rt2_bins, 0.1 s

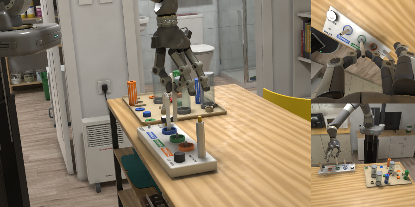R 637 -164 203, 4 -2 -100, 87 -50 5, 7, tips 0 -17 175, 30 94 177, 0 14 178, -30 94 176. Base. Camera 951 -1618 534, -24 94 -25, 97 23 -7

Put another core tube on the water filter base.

0 128 127 124 128 128 128 255 128 128 128 128 128 128 128 128 128 128 128 128 128 128 128
